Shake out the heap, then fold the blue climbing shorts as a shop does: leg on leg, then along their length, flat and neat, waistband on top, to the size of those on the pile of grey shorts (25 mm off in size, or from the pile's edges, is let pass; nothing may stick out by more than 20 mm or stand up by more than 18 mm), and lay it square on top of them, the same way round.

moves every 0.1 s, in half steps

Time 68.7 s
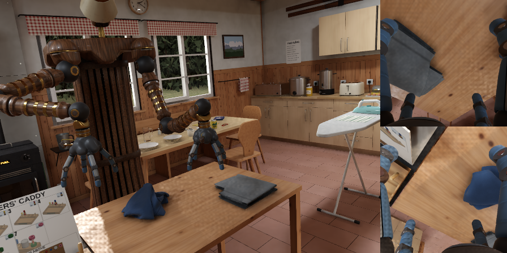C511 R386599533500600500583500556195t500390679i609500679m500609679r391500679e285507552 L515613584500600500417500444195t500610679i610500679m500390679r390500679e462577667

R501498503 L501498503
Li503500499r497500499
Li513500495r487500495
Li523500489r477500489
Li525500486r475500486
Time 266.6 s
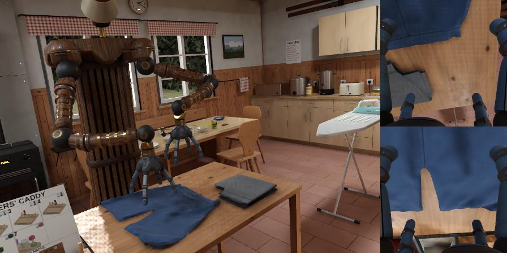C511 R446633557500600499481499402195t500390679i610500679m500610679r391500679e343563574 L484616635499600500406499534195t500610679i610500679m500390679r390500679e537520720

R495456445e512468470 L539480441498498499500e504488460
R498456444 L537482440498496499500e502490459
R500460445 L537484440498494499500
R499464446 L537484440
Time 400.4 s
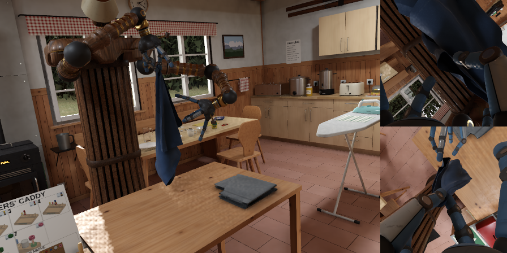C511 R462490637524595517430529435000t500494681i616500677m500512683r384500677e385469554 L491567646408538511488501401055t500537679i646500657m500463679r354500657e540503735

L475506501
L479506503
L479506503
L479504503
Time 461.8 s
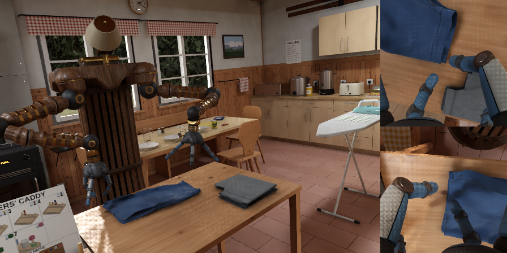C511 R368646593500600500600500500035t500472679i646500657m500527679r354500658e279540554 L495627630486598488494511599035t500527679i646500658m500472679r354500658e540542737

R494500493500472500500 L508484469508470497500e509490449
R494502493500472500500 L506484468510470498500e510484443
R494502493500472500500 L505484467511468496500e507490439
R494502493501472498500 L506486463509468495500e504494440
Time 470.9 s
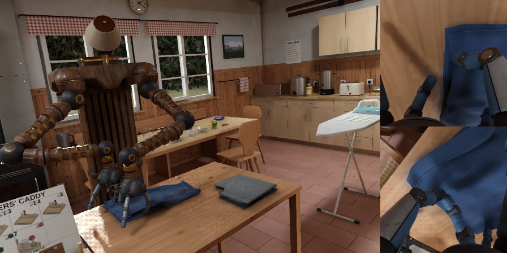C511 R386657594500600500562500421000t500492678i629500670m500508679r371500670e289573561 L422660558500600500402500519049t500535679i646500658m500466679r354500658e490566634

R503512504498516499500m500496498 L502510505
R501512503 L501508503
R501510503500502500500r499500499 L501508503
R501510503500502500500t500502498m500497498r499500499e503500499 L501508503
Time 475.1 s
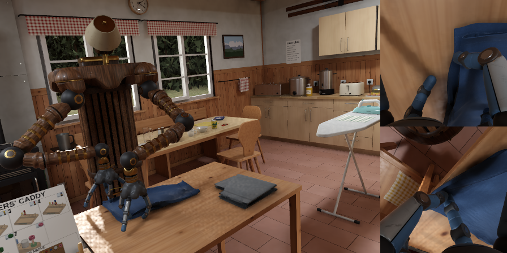C511 R374663613501600499555499417000t500498677i630500669m501509683r370500669e280580570 L422664558500600500402500520049t500535679i646500658m500466679r354500658e489568635

R494498508i492500505r508500505 Lt500498499
R497492505i492500504r508500505 Lt500502500
R497484505i492500504r509500504 Lt500502501
R500478504i493500504r507500503e505488489
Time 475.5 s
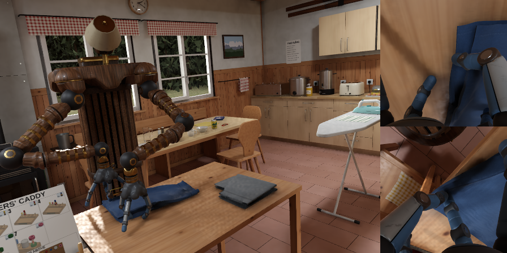C511 R373661614500600500555499417000t500498677i621500674m501509683r379500675e280580570 L423664558500600500402500519048t500534678i646500658m500466679r354500658e489568635

R500472504i495500503r505500502e505488489
R501478503
R499490502i498500501r502500501
hold
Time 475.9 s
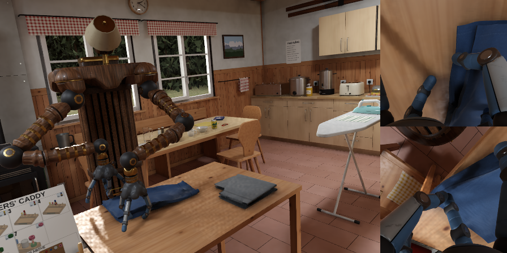C511 R373657614500600500555500417000t500498677i616500677m501509683r384500676e280578569 L423664558500600500402500519049t500534679i646500658m500466679r354500658e489568635

hold
Rt500495502i507500497m499496497r493500497
R501498503i517500491m499498496r483500491
Rt500495501i521500487m499499496r478500487
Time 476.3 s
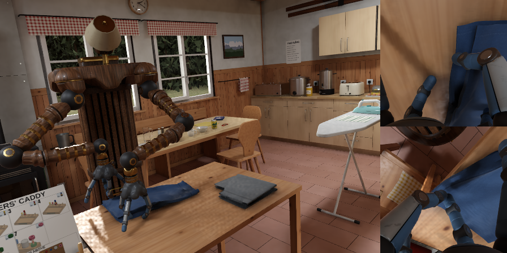C511 R373657614500600500555500417000t500495678i626500672m501510683r374500672e280578569 L423664558500600500402500519049t500534679i646500658m500466679r354500658e489568635

R502498501500496500500t500496500i515500490m499497495
R500492496500488500500t500489501i512500491m499506498r488500492
R500486491500480500500t500482500i510500492m500520500r491500493
R500484491500478500500t500474501i509500493m500526500r492500494
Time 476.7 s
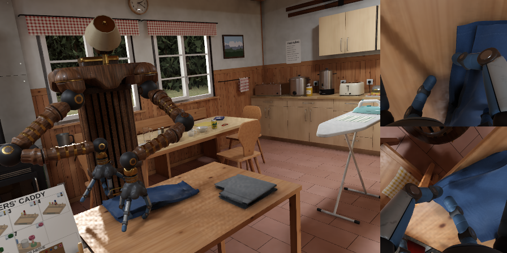C511 R373655612500600500564500423018t500481679i642500661m500519680r358500661e281575566 L423664558500600500402500519049t500534679i646500658m500466679r354500658e489568635

R500486491500478500500t500479500m500522500
R498486490500476500500r496500496
R498486490500476500500t500496500m500505500r498500498
R498488490500478500500
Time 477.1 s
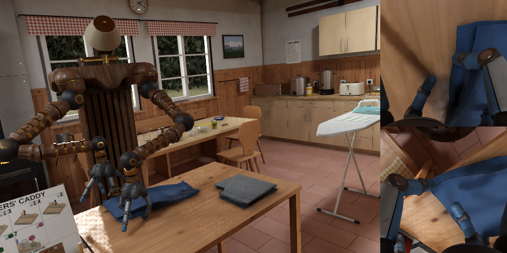C511 R373652610500600500577500436052t500464679i646500658m500536679r354500658e282567562 L423664558500600500402500519049t500534679i646500658m500466679r354500658e489568635

R498490490500478500500
R498490490500478500500t500501500m500499500
R496492489500478500500
R496494489499476502500
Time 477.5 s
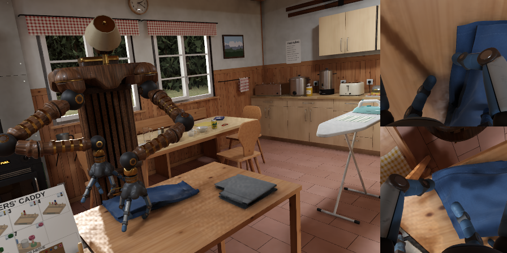C511 R372651607500600500587500450050t500465679i646500658m500535679r354500657e283560558 L423664558500600500402500519049t500534679i646500658m500466679r354500658e489568635

R496494489500476500500
R495494491500476500500
R494494490500476500500
R494496488500476500500
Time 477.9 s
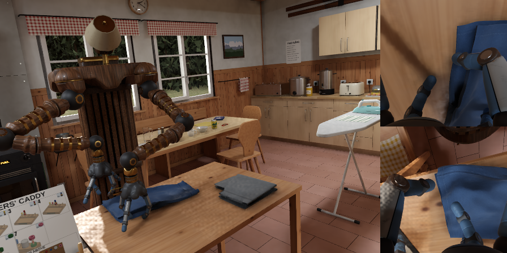C511 R371650604500600500595500468050t500465679i646500658m500535679r354500657e284553555 L423664558500600500402500519049t500534679i646500658m500466679r354500658e489568635

R494496488500478500500
R492494489500478500500
R494494490500476500500
R493496488500476500500e508458488
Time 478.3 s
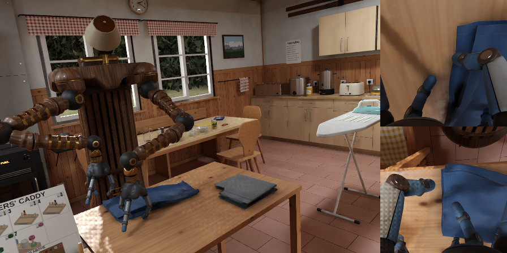C511 R369649601500600500599500485050t500465679i646500658m500535679r354500657e284545553 L423664558500600500402500519049t500534679i646500658m500466679r354500658e489568635

R493498488500476500500
R493496488500476500500
R490496489500476500500
R490496489500476500500
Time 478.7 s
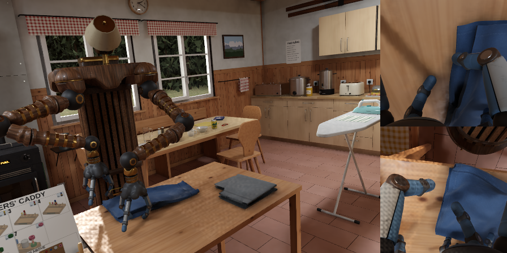C511 R367649598500600500600500504050t500465679i646500658m500535679r354500657e285537551 L423664558500600500402500519049t500534679i646500658m500466679r354500658e489568635

R490498489500476500500
R490498489500476500500
R491498491498480499500
R495498496498490499500
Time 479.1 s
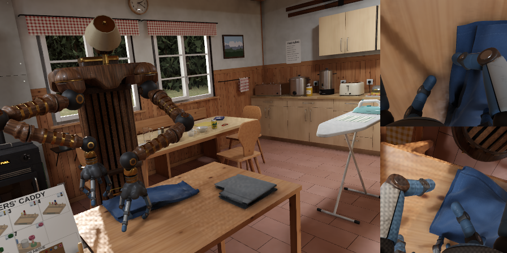C511 R365648595501600500598499520050t500465679i646500658m500535679r354500657e285530550 L423664558500600500402500519049t500534679i646500658m500466679r354500658e489568635

R499498502
hold
hold
L499486502500504500500t500496500m500504500
L497476501500510500500t500495500m500505500
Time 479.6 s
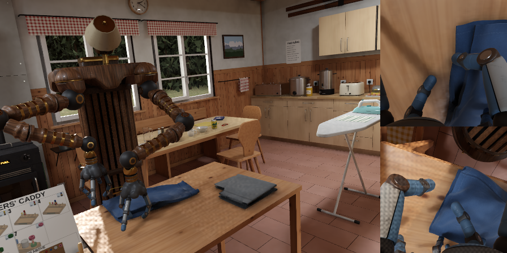C511 R365648595501600500598499520050t500465679i646500658m500535679r354500657e285529550 L422662558500600500402500522046t500533679i646500658m500467679r354500658e490568635

L496474503500510500500t500495500
L496476503500510500500t500495500m500505500
L496480500500510500500t500499500m500501500e498484490
L495486502500512500500t500492496i497500502m500512495r501500501
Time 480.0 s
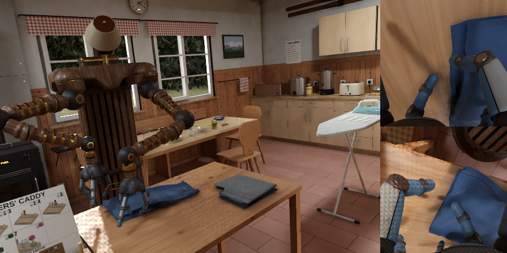C511 R365648595501600500598499520050t500465679i646500658m500535679r354500657e285530550 L421658558500600500404500530036t500528679i646500658m500471679r354500658e490565633

L491492505500518500500t500498500i500500499m500502500r500500499
L488496506500522500500t500493497i499500501m500509496r501500501
L485498508500524500500t500489494i496500504m500516491r504500503
L480496508500524500500t500502501i502500499m500498502r497500497
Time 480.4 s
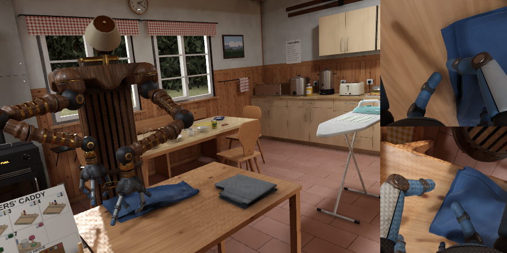C511 R365648595501600500598499520050t500465679i646500658m500535679r354500657e285530550 L418658559500600500411500545013t500517674i643500660m500485672r358500661e490564632

L478496509500524500500t500500501i499500501m500501500r499500499e488490488
L477498511500524500500t500497500i496500503m500504499r505500504
L479498512500524500500t500504502i502500498m500494503r498500498
L478498514500526500500m500492504
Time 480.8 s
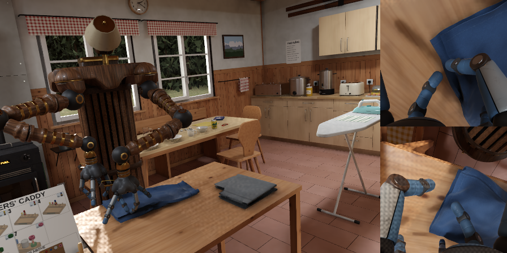C511 R365648595501600500598499520050t500465679i646500658m500535679r354500657e285530550 L413657561500600500421500561018t500520677i643500660m500482675r358500661e488562630

L478498514499526502500
L481498513499524502500
L484498510500524500500
L488498507500522500500e490490489
